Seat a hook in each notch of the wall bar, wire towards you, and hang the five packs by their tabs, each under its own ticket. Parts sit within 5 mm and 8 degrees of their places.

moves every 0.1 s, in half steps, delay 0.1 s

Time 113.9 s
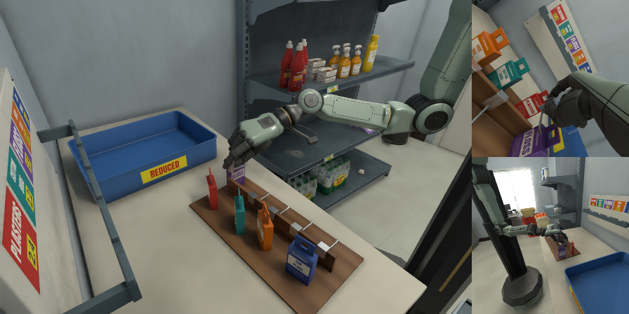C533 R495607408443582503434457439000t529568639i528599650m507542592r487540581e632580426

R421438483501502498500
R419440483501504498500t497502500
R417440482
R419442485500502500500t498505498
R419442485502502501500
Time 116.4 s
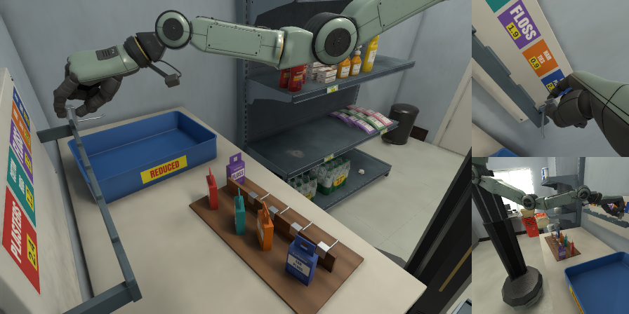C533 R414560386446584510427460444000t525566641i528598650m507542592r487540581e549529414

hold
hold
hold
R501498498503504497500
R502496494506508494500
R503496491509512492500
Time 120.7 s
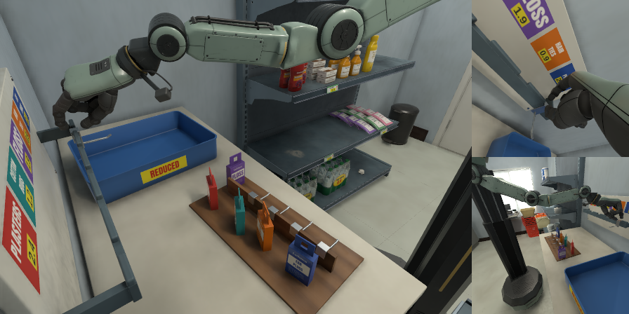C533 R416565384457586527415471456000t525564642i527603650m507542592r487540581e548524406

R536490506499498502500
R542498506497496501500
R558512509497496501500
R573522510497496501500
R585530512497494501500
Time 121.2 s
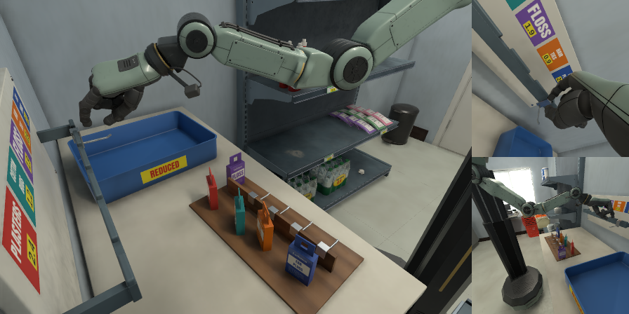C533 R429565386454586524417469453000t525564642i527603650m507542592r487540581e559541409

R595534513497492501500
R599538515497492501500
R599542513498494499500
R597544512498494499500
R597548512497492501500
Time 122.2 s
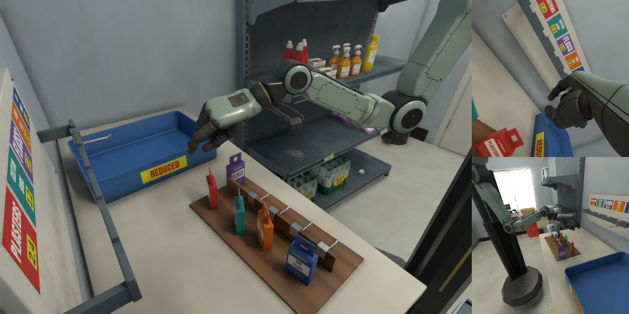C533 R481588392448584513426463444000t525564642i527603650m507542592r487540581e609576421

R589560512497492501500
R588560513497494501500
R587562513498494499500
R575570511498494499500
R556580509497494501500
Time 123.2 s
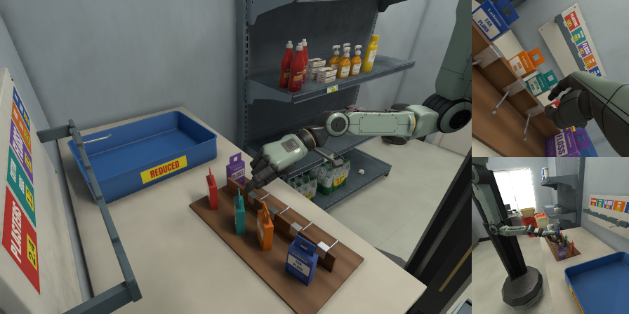C533 R512620396445583506432459439000t525564642i527603650m507542592r487540581e647580427

hold
hold
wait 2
R499498497
hold
hold
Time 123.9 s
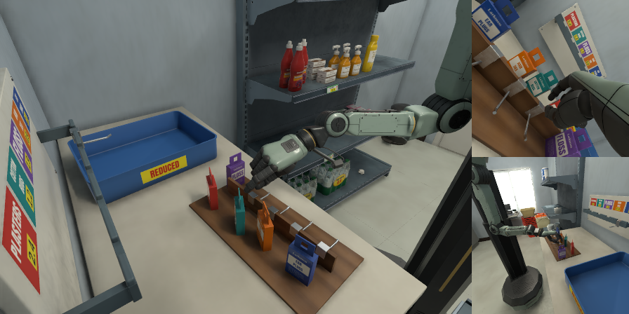C533 R512620396445584506432460439000t525564642i527603650m507542592r487540581e647580427

R500520500499498502500
R502540501
R502544501
R500534500498500499500
R500520500
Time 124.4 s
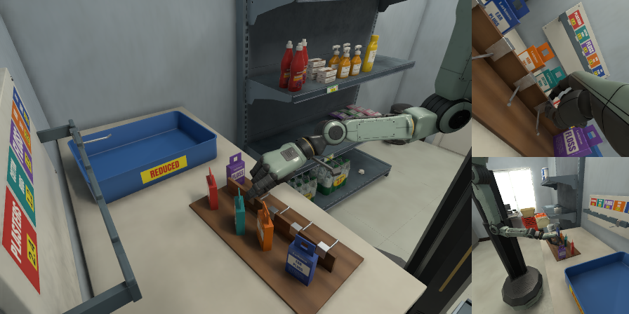C533 R512628396445583505433459438000t525564642i527603650m507542592r487540581e646580427

hold
hold
hold
Rt500505497i501494500
hold
Ri500494500
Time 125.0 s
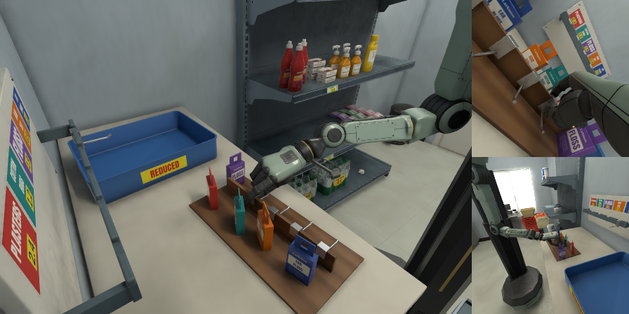C533 R512629396445583504433459439000t525564641i527602650m507542592r487540581e646580427

Ri500494500
Rt500505498
Rt499507497
hold
Rt498507497
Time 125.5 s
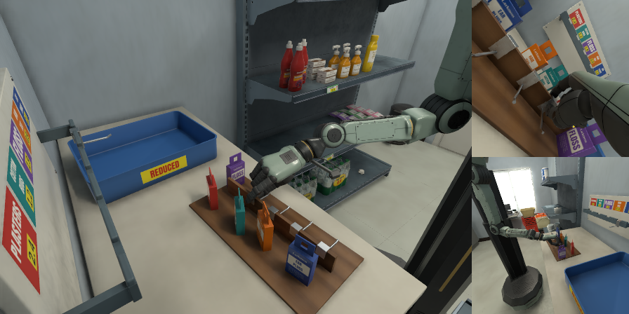C533 R512629396445583504433459439000t525567640i528598650m507543592r487540581e646580427

hold
hold
hold
R500472500
R498442499
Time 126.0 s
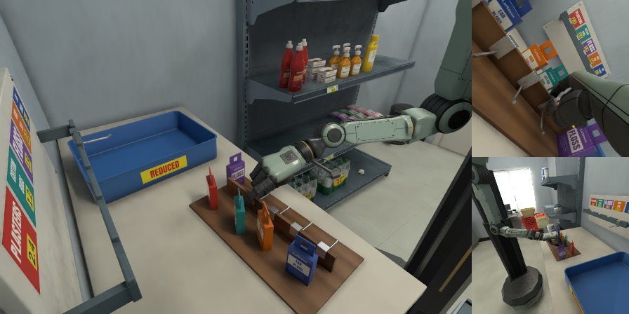C533 R512629396445584504433459439000t525567640i528599650m507543592r487540581e646580427

R490414499
R477400494
R452404486t499502498
R431416480500502500500t499503498
R417428478501504498500t499503497
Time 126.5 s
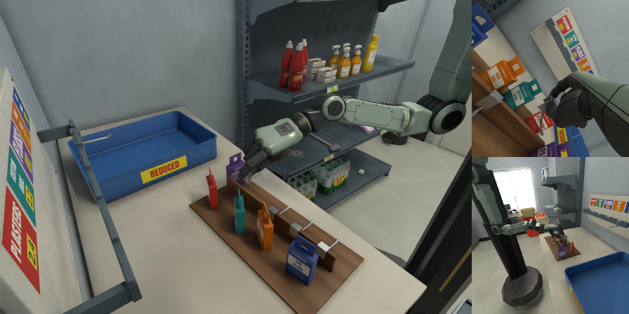C533 R505605394445583504433459439000t524566640i528598650m507543592r487540581e641580427

R414434475t499505497
R414436475502502501500t500507496
R413436476502504501500t500508496
R413436476
R412436474501502498500
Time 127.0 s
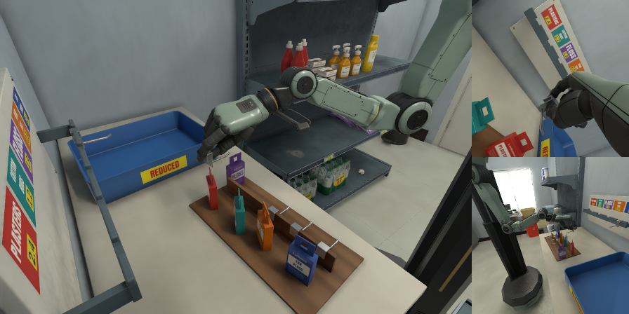C533 R483589388446584507430460441000t524567640i528598650m507542592r487540581e613578422

R412436474501504498500
R411434476
R413436476500502500500
R414436475502502501500
R412440472502504501500
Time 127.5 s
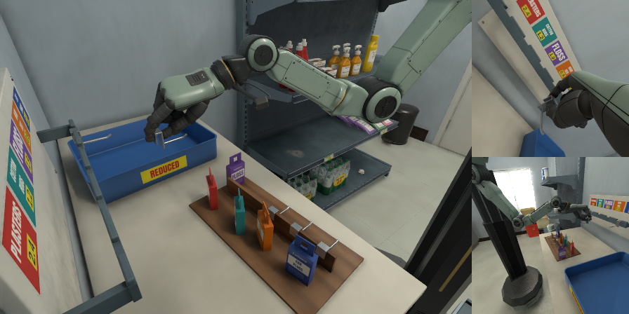C533 R458572381448585509428462442000t524567640i528598650m507543592r487540581e585566415

R411446469
R413462464500502500500
R419480459
R431494461
R446502467501502503500
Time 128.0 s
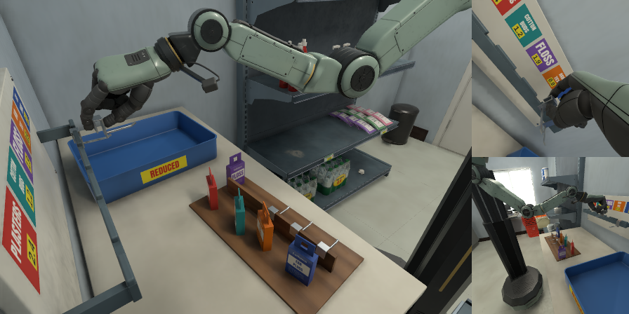C533 R432559371449586511426464444000t524567640i528598650m507543592r487540581e563546407

R469504479
R490502492499500502500
hold
hold
hold
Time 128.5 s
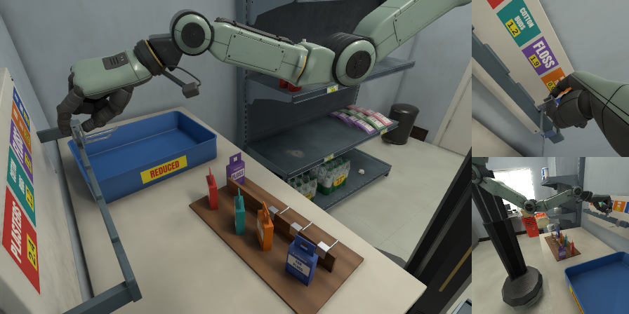C533 R426560367449585512426463444000t524567640i528598650m507543592r487540581e557538404

hold
R500502500
R502502501
hold
hold
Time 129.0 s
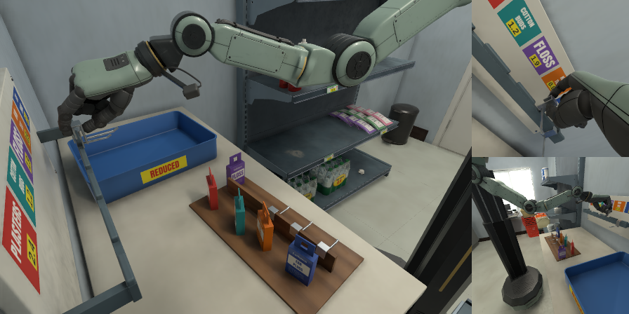C533 R427560367449585512426463444000t524567640i528598650m507543592r487540581e557538404

hold
R497514497499504497500
R494528494500508494500
R492528493
R494520494
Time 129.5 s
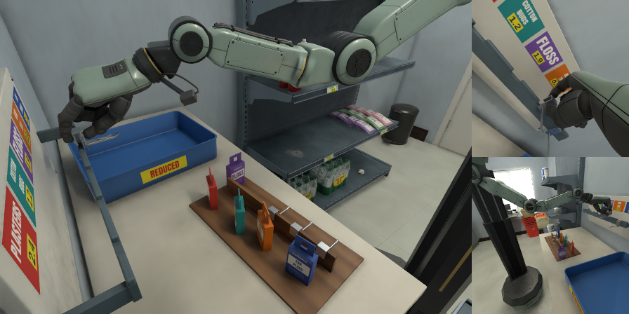C533 R426564367452586514423465447000t524567640i528598650m507543592r487540581e557537403

R499520497
R500522500
R502526501499500504500t499502499
R502528501496500505500t499503499
R500526500497500503500
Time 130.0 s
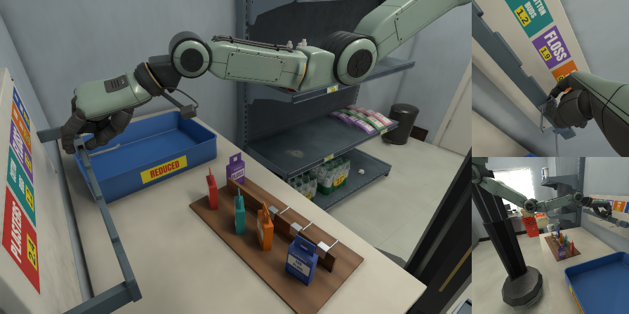C533 R425569366451586514423464447000t524567640i528598650m507543592r487540581e557537403

R499518502t499505499
R501510503499500502500t500506498
hold
R500504500
hold
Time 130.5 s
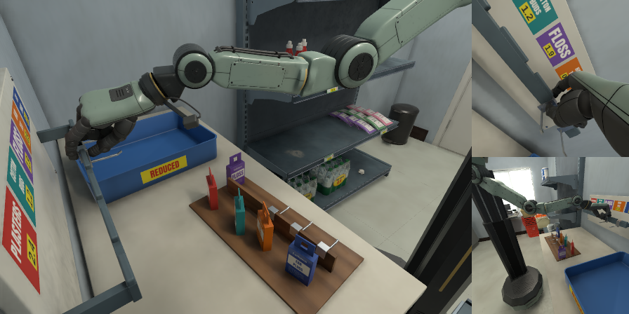C533 R425573366449585512424462448000t524567641i528598650m507543592r487540581e558539403

Rt499497501i500506500
Rt499495501
Ri500506500
Rt499498500
Rt499501500i499500500
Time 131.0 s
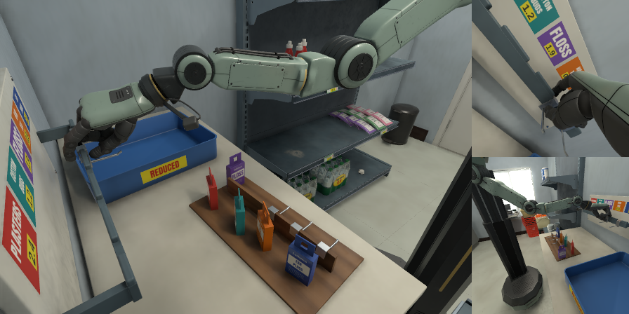C533 R425574366449585512424462448000t524563642i528604650m507542592r487540581e558539403

hold
hold
Ri500499500
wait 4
R502498501
hold
hold
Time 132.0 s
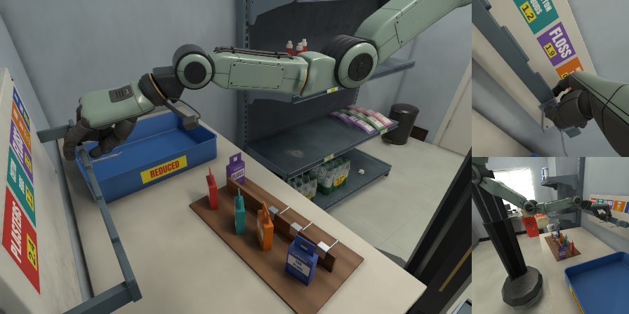C533 R425574366449585512424462448000t524563642i527603650m507542592r487540581e558539403

hold
R500472500
R506448502
R528450505
R552470509500498500500
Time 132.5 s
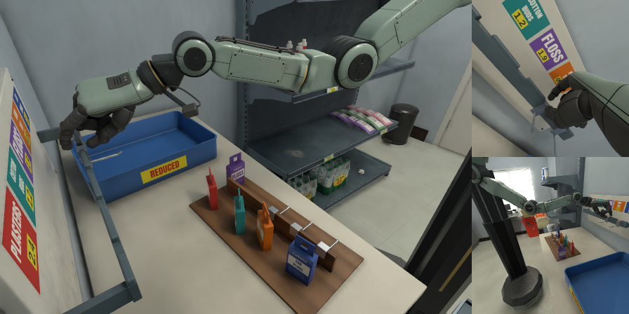C533 R426567367449585512424462448000t524563642i527603650m507542592r487540581e558539403

R564480509
R578496512500498500500
R588512513500496500500
R598520517
R604522517500496500500
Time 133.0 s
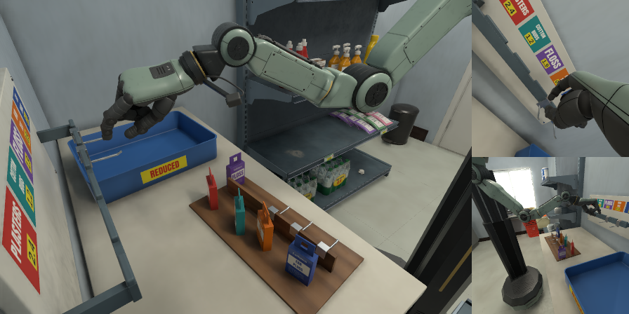C533 R447565370448584510426461446000t524563642i527603650m507542592r487540581e572555407

R604530517
R604536517500496500500
R600542515
R598548517501496498500
R596552516
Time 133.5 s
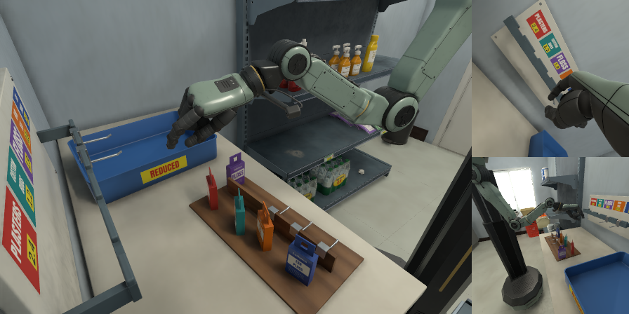C533 R475573374446584508428460443000t524563642i527603650m507542592r487540581e597571413

R594556515500498500500
R592562515500496500500
R590566514
R587566513500498500500
R585566512500496500500
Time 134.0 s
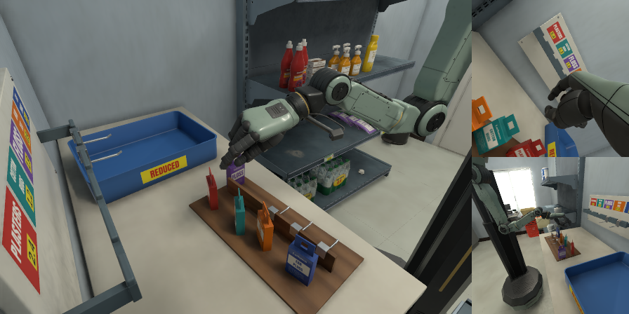C533 R501589378446584507430459441000t524563642i527603650m507542592r487540581e625580422

R584568514
R582570513500498500500
R568578511500498500500
R550586509500496500500
R528578505
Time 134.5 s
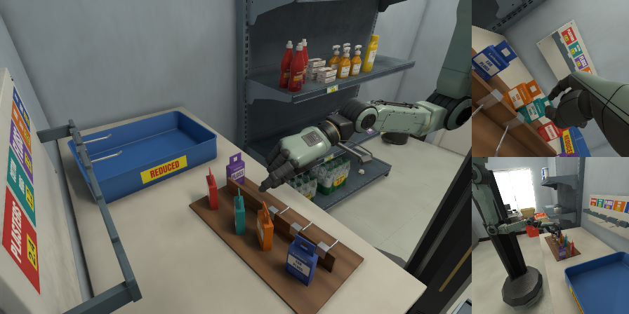C533 R522609381445583505432459439000t524563642i527603650m507542592r487540581e650580431

R512562502
R503536499
hold
R500500500
hold
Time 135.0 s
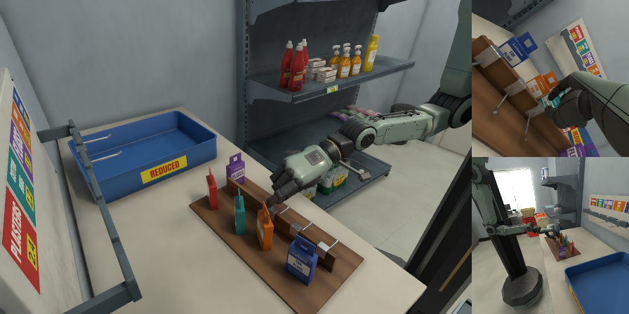C533 R524621382445583505433459439000t524563642i527603650m507542592r487540581e654579433

R500502500
R500518500
R501536498
R501538498
R500534500
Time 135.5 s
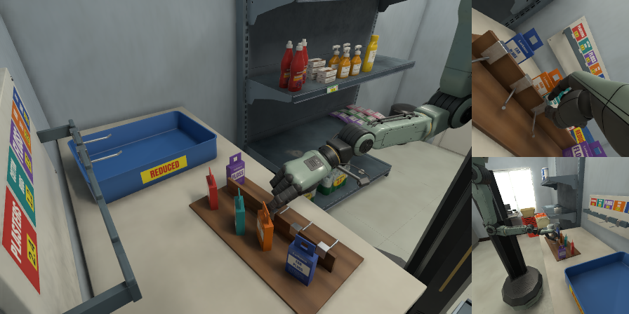C533 R524625382445583505432459439000t524563642i527603650m507542592r487540581e654579433

R500520500
R500508500
hold
hold
Rt501508496i500495500
Ri500494500
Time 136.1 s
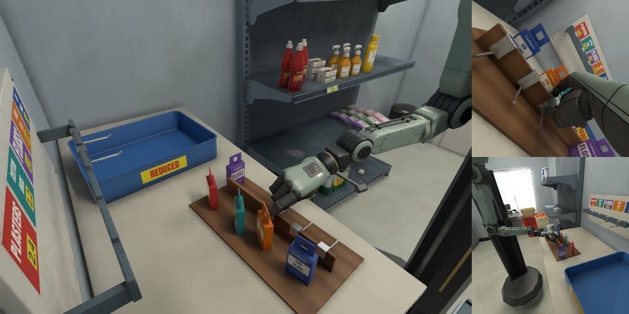C533 R524629381445583505432459439000t524563642i527603650m507542592r487540581e653579432

Rt501507496i500494500
Rt500506496i501494500
Rt500508494i501494500
Rt500510493
Rt500511493
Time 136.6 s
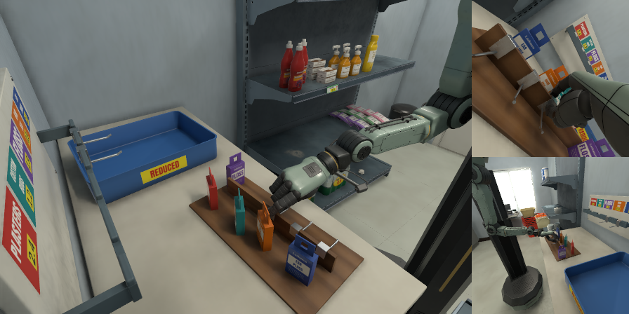C533 R524629381445583505432459439000t525568639i528599650m507543592r487540581e653579432

Rt499509495
Rt498507497
hold
hold
R500476500
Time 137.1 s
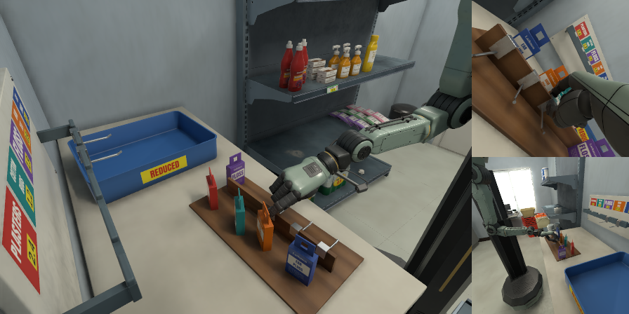C533 R524629381445583505432459439000t525569639i529599650m507543592r487540581e653579432

R498448499
R492422497
R483408494
R462408487
R445418481500502500500
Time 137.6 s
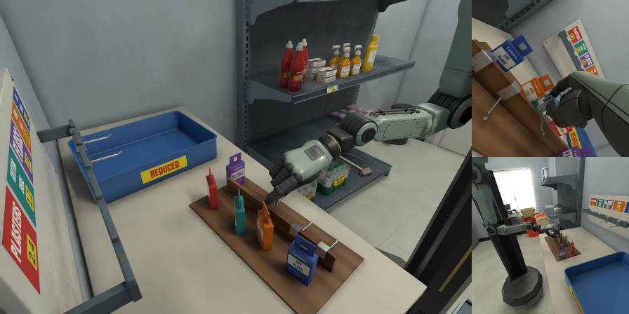C533 R523614381445583505433459439000t524569639i529599650m507543592r487540581e652579432

R430430476
R423438471501504498500
R421440473
R421442471500502500500
R421442473502502501500
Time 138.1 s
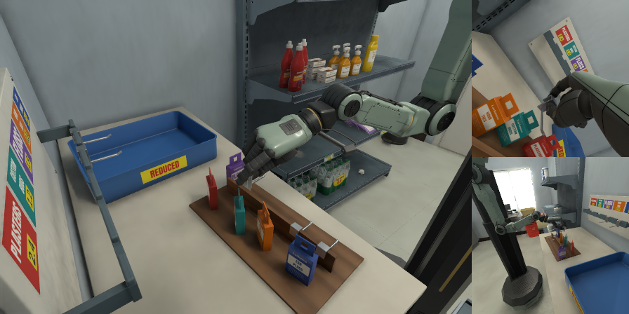C533 R504595374446584506431460440000t524569639i529599650m507543592r487540581e630580423

R421440473503504499500
R421440473
R421442471500502500500
R423442471500502500500
R422440473500502500500
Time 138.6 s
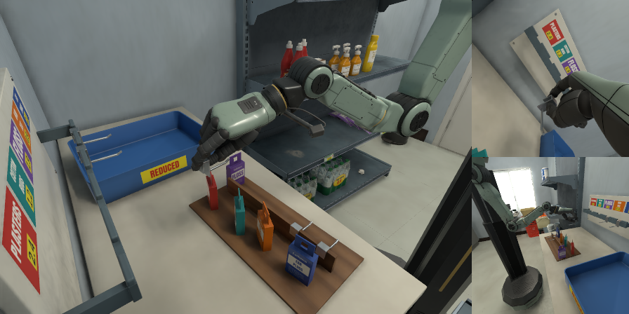C533 R482579367447584509429462441000t524569639i529599650m507543592r487540581e605574413

R421440473500504500500
R421442473500504500500
R420448468
R419456466500502500500
R419470459
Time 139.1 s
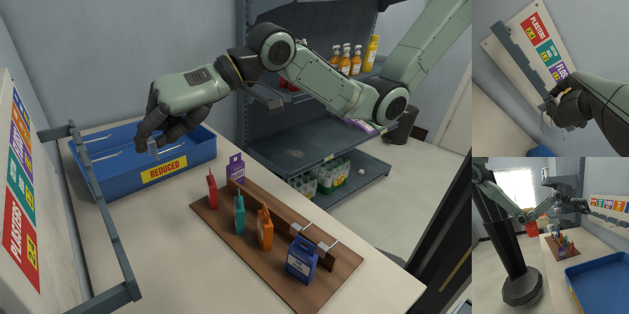C533 R460563359448585511427463443000t524569639i529599650m507543592r487540581e581561403

R422484456500502500500
R437496461
R455504470
R478506484
hold
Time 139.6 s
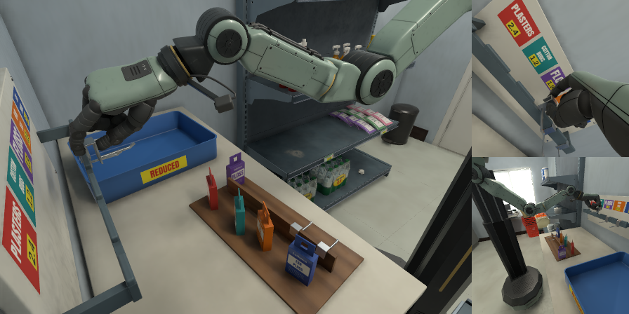C533 R442559349450586512425464444000t524569639i529599650m507543592r487540581e566544395

hold
hold
hold
R498502499
hold
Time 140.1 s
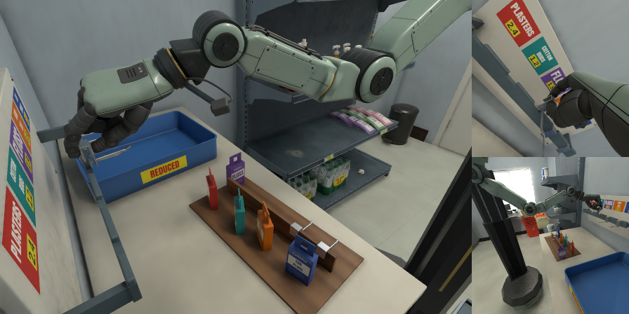C533 R440560348449585512426463444000t524569639i529599650m507543592r487540581e565544395

R500500500
hold
hold
R501514496503508499500
R500528494503514497500
R499526491501510496500
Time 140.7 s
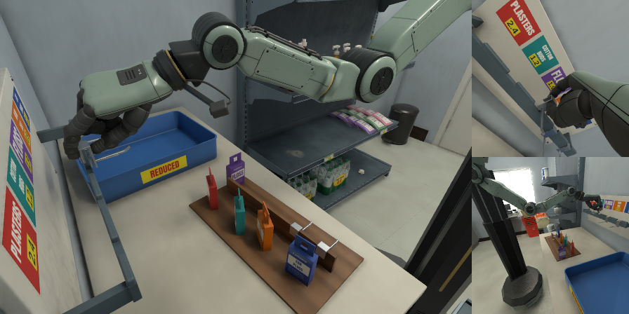C533 R440560348449585512425463445000t524569639i529599650m507543592r487540581e565544394

R496520494
R496520499500502500500
R499522502
R502526501499500504500
R502528501496500505500
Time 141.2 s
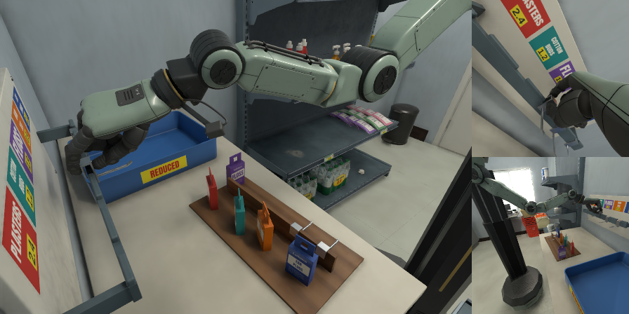C533 R439568347452586517421465450000t524569639i529599650m507543592r487540581e565543393

R502526501497500503500
R502518501499500504500
R502510501
hold
hold
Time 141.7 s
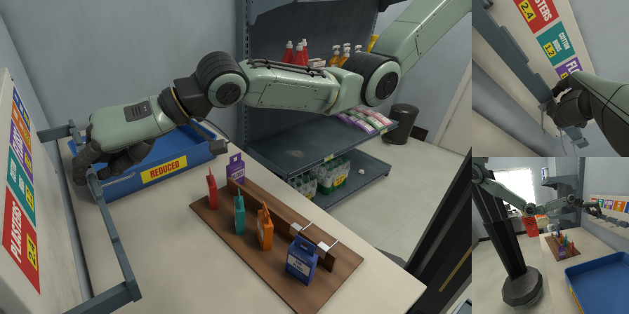C533 R439573347449585515422462450000t524569639i529599650m507543592r487540581e568546394

Rt496493504i500505500
Rt495489506i500506500
Rt495487506i500506500
Rt497496502i500502500
Rt499504498i499499500
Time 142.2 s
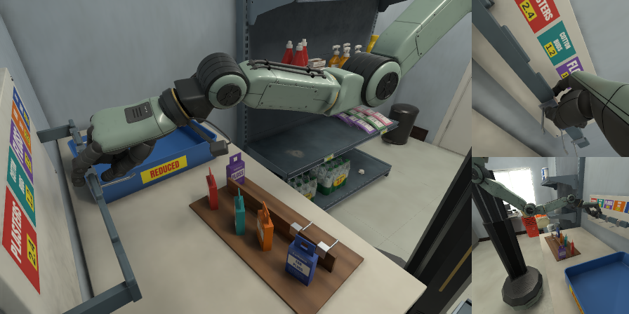C533 R440574347449585515422462450000t522560644i529605650m507542592r487540581e568546394

Rt500506497
Rt500505497
Rt499504498
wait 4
R500498500
hold
hold
hold
R501472503
R508448503
